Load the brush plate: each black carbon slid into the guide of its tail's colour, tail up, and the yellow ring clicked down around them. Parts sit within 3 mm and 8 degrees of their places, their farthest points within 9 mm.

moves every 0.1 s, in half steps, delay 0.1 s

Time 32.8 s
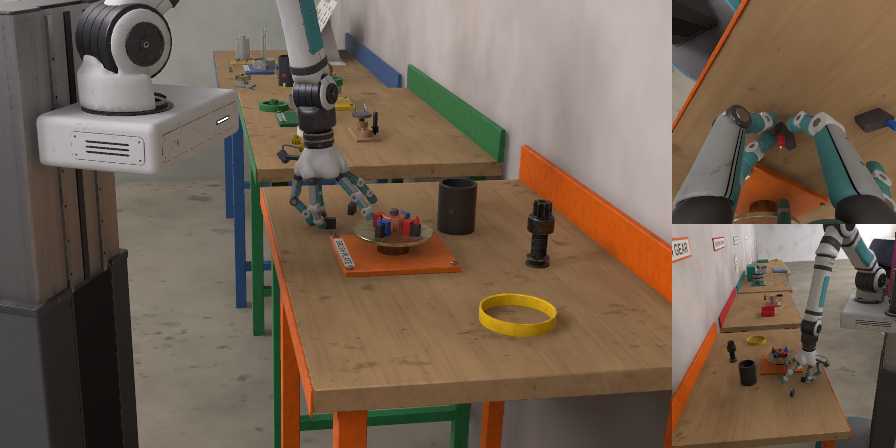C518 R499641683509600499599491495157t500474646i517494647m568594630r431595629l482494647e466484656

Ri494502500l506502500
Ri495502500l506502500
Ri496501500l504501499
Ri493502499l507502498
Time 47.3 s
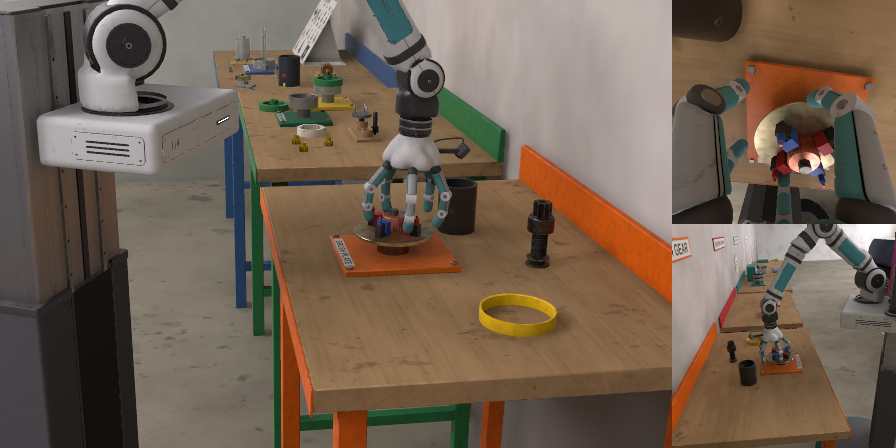C518 R537628653494600499438496421125t500430647i560480647m541557647r458557647l442481648e481485633

R516448466t500492500i510497500m506507500r496506500l487496499
R527454439499500498500t500491500i503499503m506508500r495507500l490497499
R537468415m504505500
R546484400
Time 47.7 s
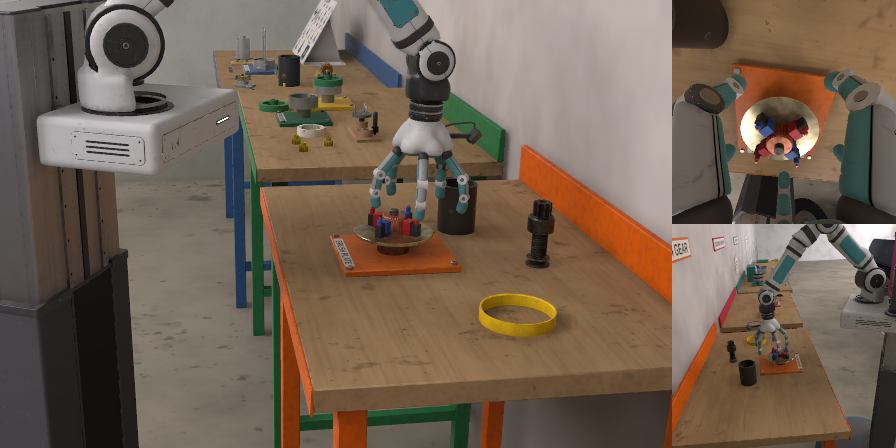C518 R542619643495600499438497421141t500422647i576475646m546564647r454564647l427476647e478481628

R550494390501500497500
R552498386
R550498387
R551504389498500497500
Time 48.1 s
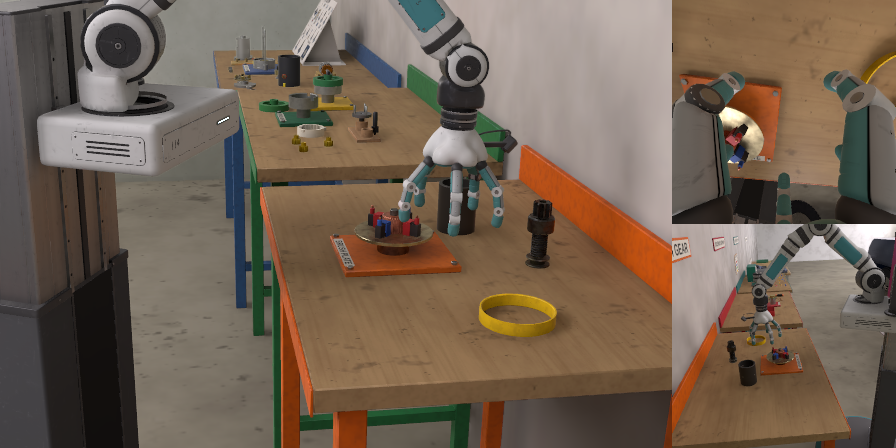C518 R554617618496600500438498421144t500420647i576475646m547565647r453565647l425476647e483483616

R551514389499500496500
R550532387499500496500
R551548389
R546558400
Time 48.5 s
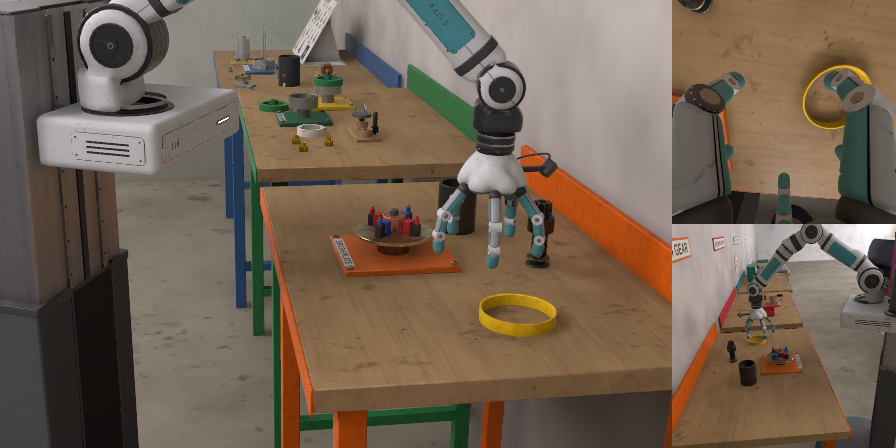C518 R566623594498600500438499421144t500420647i576475646m547565647r453565647l425476647e490491605

R539558414499500496500
R527542439
R514524464
R504510485
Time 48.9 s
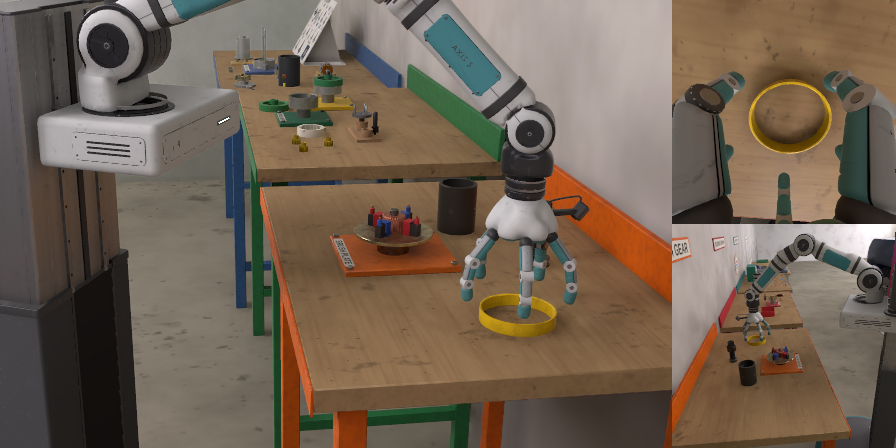C518 R574634577499600500438500421144t500420647i576475646m547565647r453565647l425476647e497505595

R499502496
hold
hold
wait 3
R496498501
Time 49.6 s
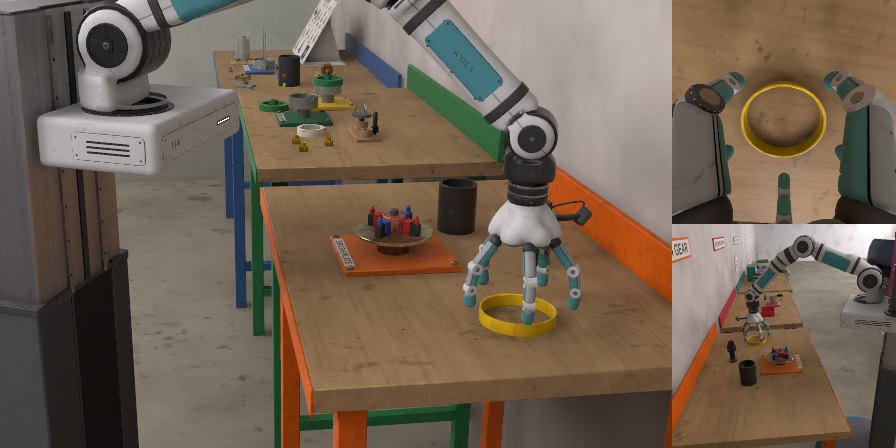C518 R575635576500600500438500421144t500420647i576475646m547565647r453565647l425476647e498507594

hold
hold
hold
R497506499t500505500i496501500m498498500r502497500l504501500
R497516499t500506500i495502500m497497500r503496500l505502500
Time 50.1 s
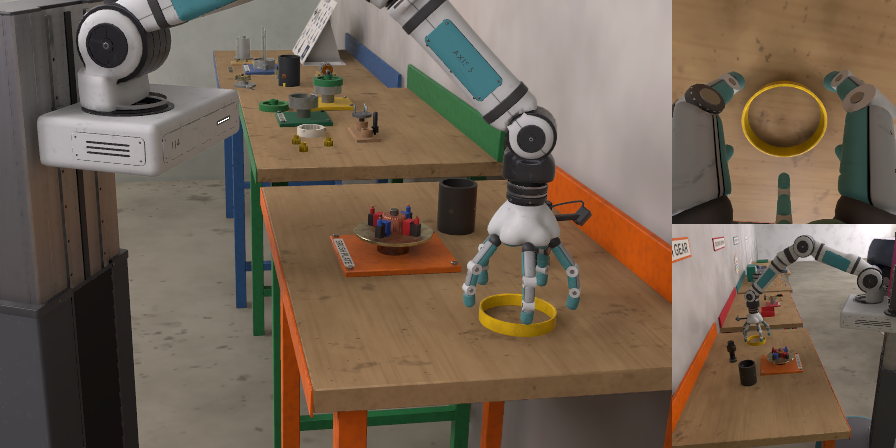C518 R575635576500600500438500421144t500420647i576475646m547565647r453565647l425476647e498507594

R500520500i495502500m498497500r503496500l505502500
R500520500i495502500m498496500r503496500l505502500
R497514499502500499500t500501500i495502500m498496500r503496500l505501500
R497510499t500501500i494502500m497496500r503496500l505501500
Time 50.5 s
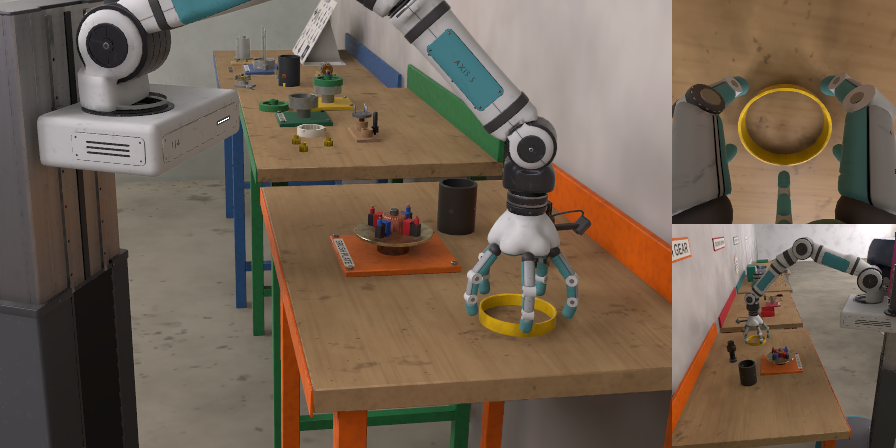C518 R575639576500600500438500421134t500426647i571477646m545561647r456561647l430478646e499510594

Rt500502500i494502500m497497500r503496500l505501500
Rt500503500i494502500m497497500r503496500l505502500
Rt500503500i494502500m497496500r503496500l505502500
Rt500504500i494502500r503496500l505502500
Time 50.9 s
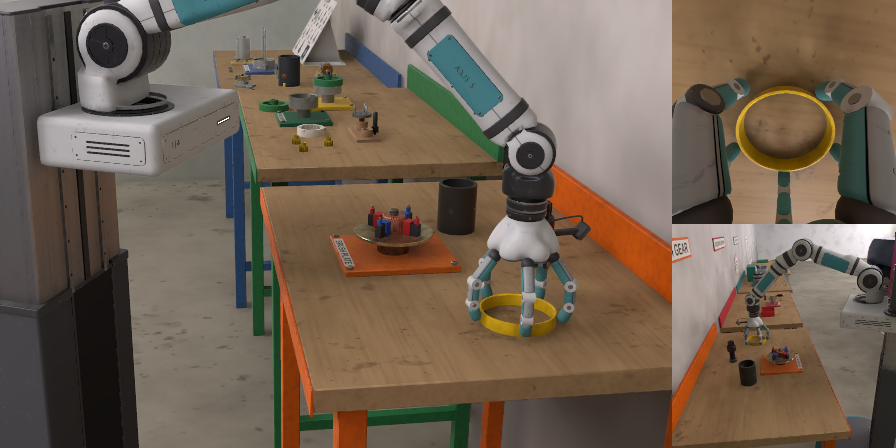C518 R575641576500600500438500421125t500428647i564479646m541557647r459556646l436479646e500511594

Rt500504500i494501500m497496500r503496500l505502500
Rt500504500i499500500m497496500r500499500l501500500
Rt500504500m501500500
Rt500504500m501501500
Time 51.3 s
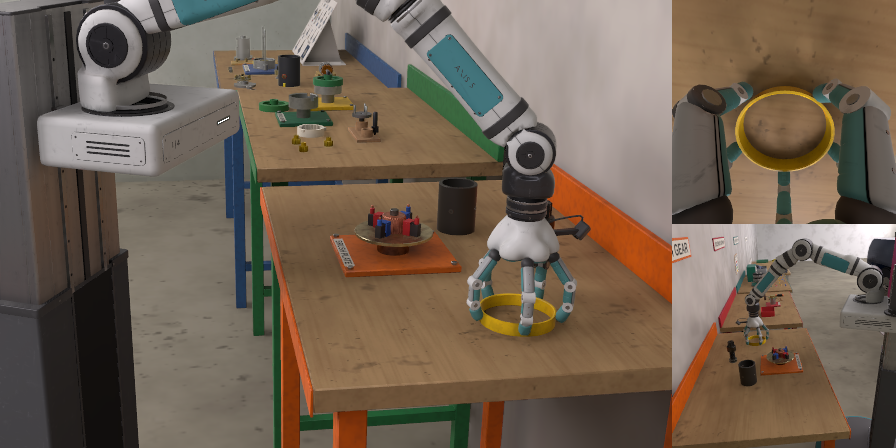C518 R575641576500600500438500421117t500433647i562480646m539554647r461554646l438480646e500511594

Rt500504500
Rt500504500
Rt500502500i494502500m497496500r504495500l506502500
Rt500513499i478507499m487482499r514481499l522507499
Rt500524497i463512494m478469495r523468494l536512494
Rt500529495i457514490m474465492r526464491l542514490
hold
R496490498
R496480498
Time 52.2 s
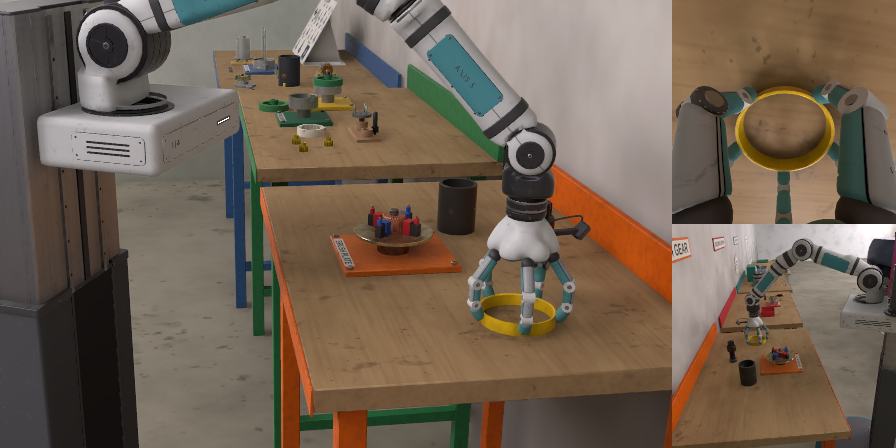C518 R575641576500600500438500421111t500438647i560480646m538552647r462552646l441480646e500511593

R495464503
R491446508
R481430525
R466420547
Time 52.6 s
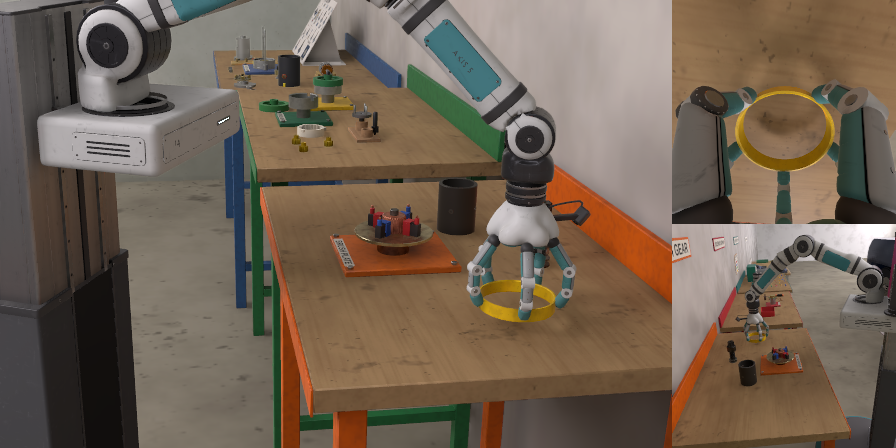C518 R574634577500600500438500421111t500438647i560480646m538552647r462552646l441480646e497505594

R451422571
R440432590
R435450598
R434466599
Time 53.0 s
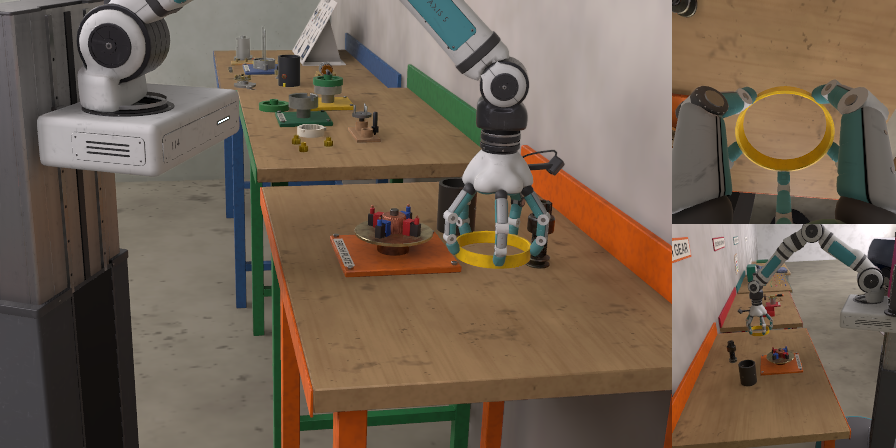C518 R564617592501600500438501421111t500438647i560480646m538552647r462552646l441480646e487488603

R432482600
R432494600
R432498600
R432498600
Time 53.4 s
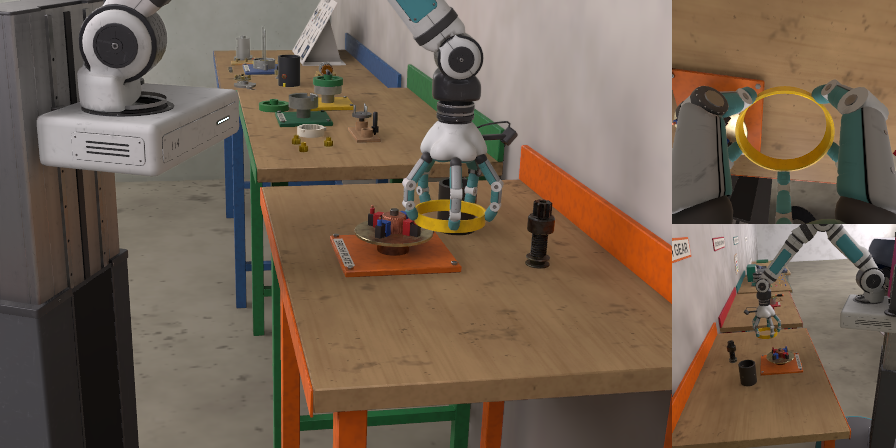C518 R550613615501600500438500421111t500438647i560480646m538552647r462552646l441480646e477478613

R434498596
R437500590
R449508572
R464514550
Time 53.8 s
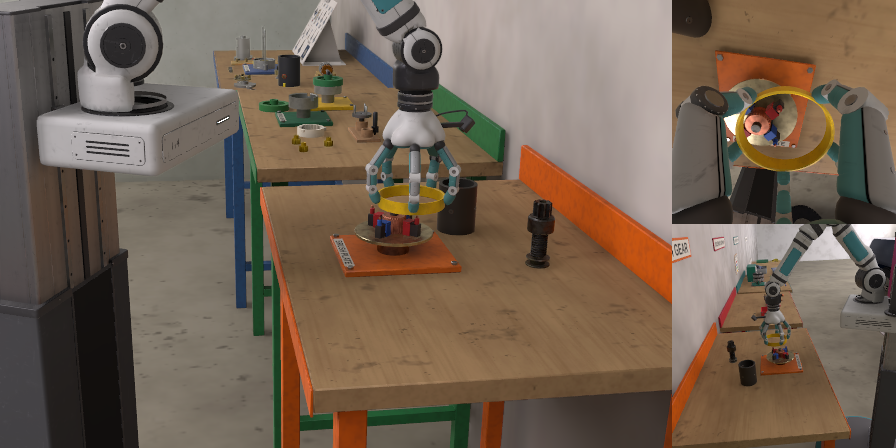C518 R536613637500600500438500421111t500438647i560480646m538552647r462552646l441480646e470473623

R480516528
R489512509
R496506501
hold
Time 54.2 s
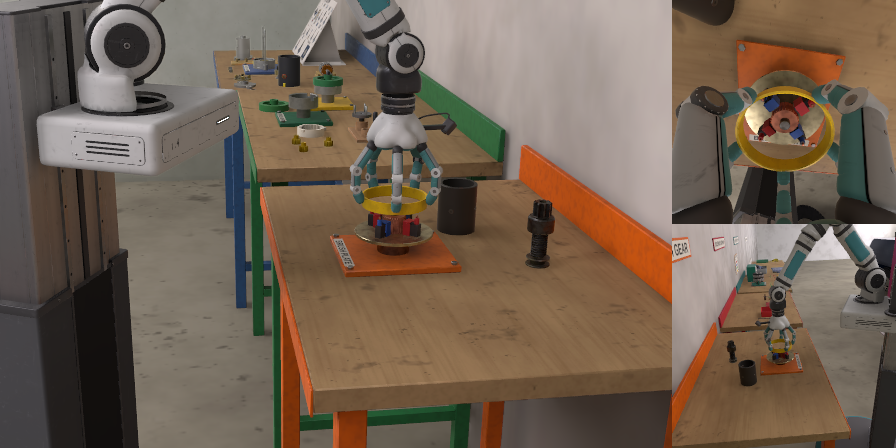C518 R531617645500600500438500421111t500438647i560480646m538552647r462552646l441480646e470474627

hold
Rl541512489
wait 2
R499508498
R499516498
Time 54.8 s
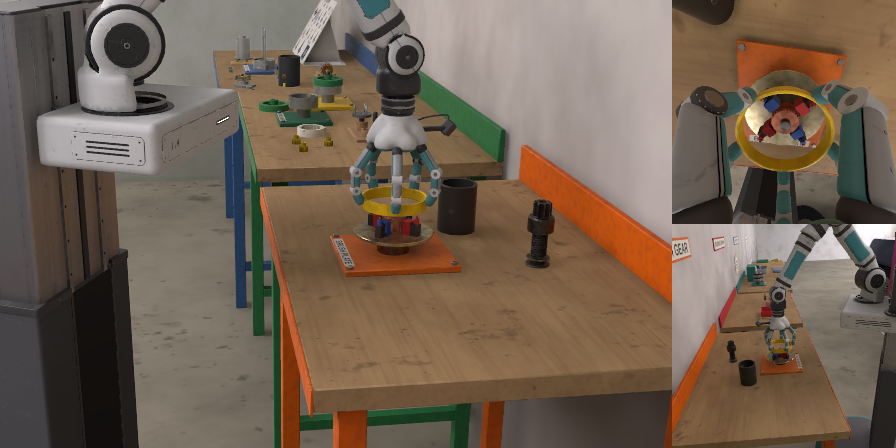C518 R531617645500600500438500421111t500438647i560480646m538552647r462552646l441480646e470474627

R499518498
R499516498
R498516497
R496518498
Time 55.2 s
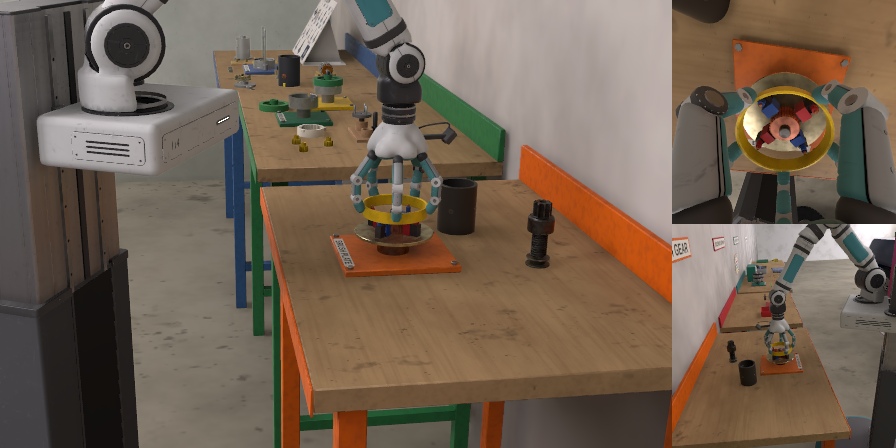C518 R531621645500600500438500421111t500438647i560480646m538552647r462552646l441480646e473476627

R497518499
R497518499
R497516499
R497514499
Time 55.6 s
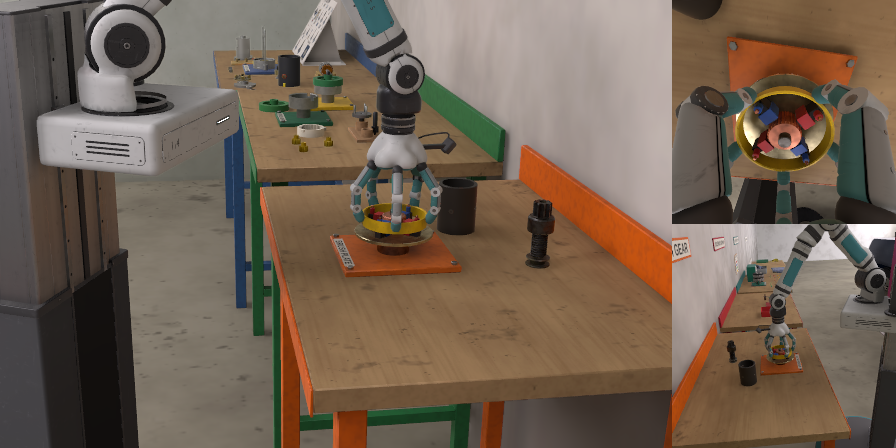C518 R531626645500600500438500421111t500438647i560480646m538552647r462552646l441480646e476479628

R499512498
R499512498
R498514497i458512490l541513490
R496520498
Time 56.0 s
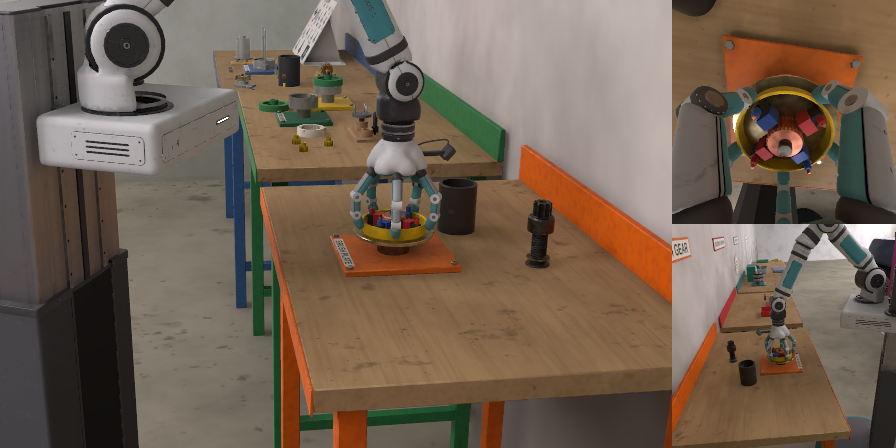C518 R531628645500600500438500421111t500438646i560481646m538552647r462552646l441480646e478480629

R497526499i459514490m475465491l541514490
R498528497
R498528497
R498526497
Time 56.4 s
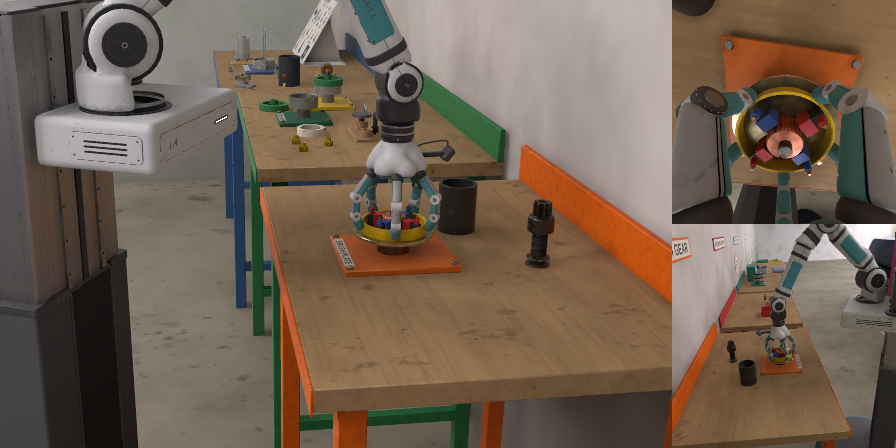C518 R531629645500600500438501421111t500439646i560481646m538553647r462552646l440481646e478481629

R498518497
R496508498
R496502498
R498496497
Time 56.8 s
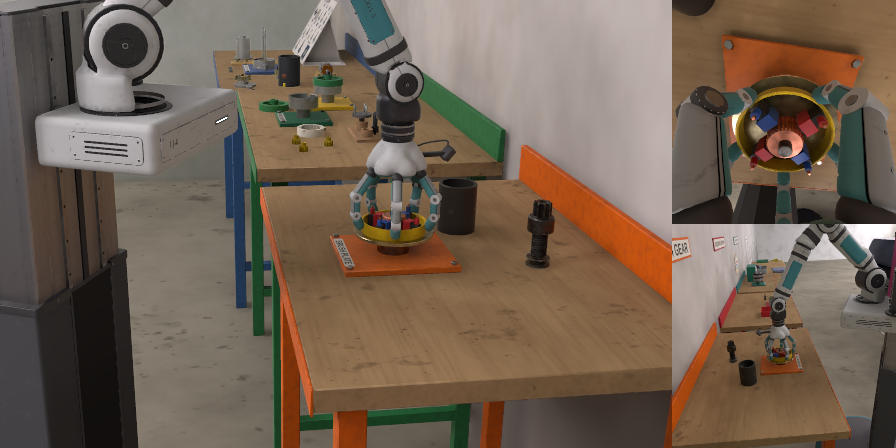C518 R531628645500600500438500421111t500439646i560481646m538553647r462552646l441481646e478480629

hold
R499496498
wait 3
Rt500514499i478507498m487482498r514482498l522507498
Rt500499500i500500501m500500501r500500501l500500501
Ri501500500m500501500r500501500l499500500
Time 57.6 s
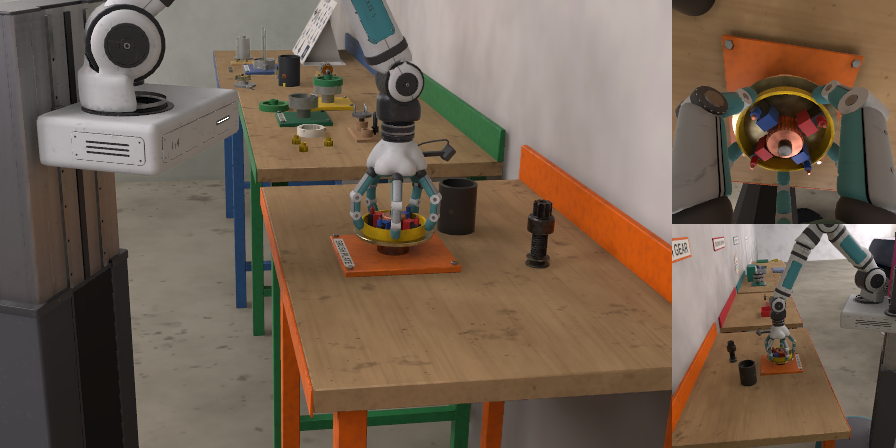C518 R531628645500600500438500421112t500438646i560481646m538553647r461552647l440481646e478480629

hold
Rt500499500m500500499r500500499
Ri501500500m501500500l500499500
Rt500495500i504498500m503503500r498503500l497498500
Rt500492500i508497500m506507500r496507500l493497500
R496498498t500492500m505506500r495507501l493498500
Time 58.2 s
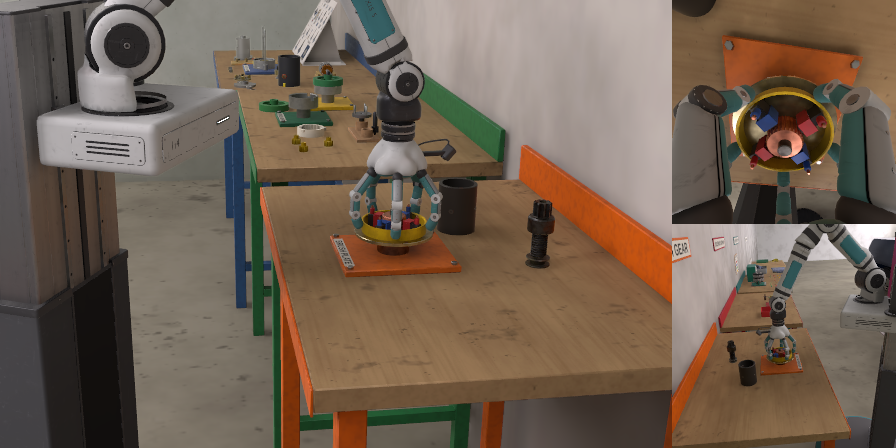C518 R531628645500600500438500421119t500435647i563480646m540556647r459555646l437479647e477480629

Rm502503500r498504500
Ri501500500m500499500r501500500l498500500
Rm499498500r502498500
R497494499m499498500
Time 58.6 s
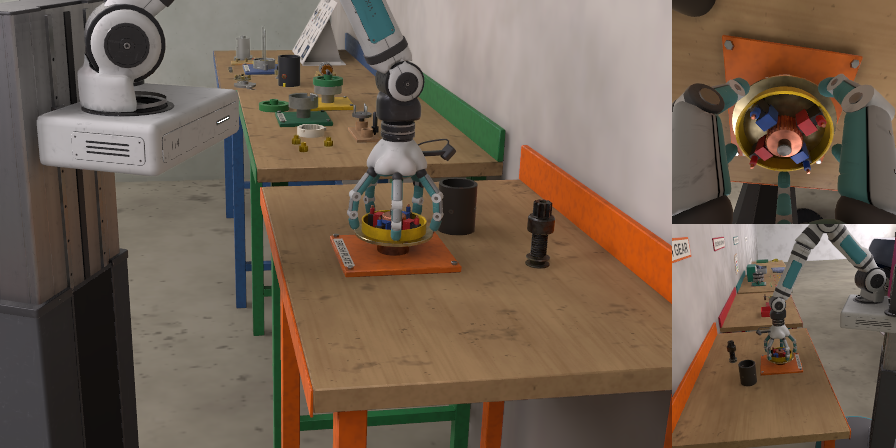C518 R531628644500600500438500421132t500427647i569478646m544560647r456560647l431478647e477480629

R497484499
R497470499
R496452498
R493436497r500499500
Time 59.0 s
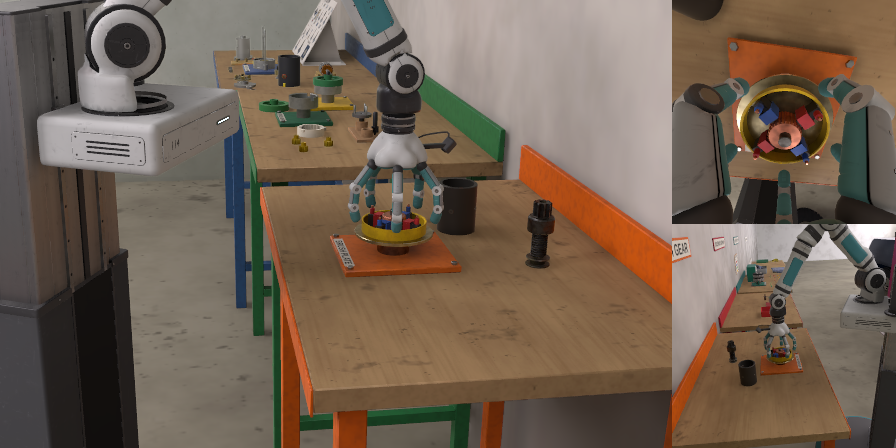C518 R531623645500600500438500421130t500427647i569478646m543559647r457560647l431478647e475478628

R489424495
R478426493
R461438488
R455456487
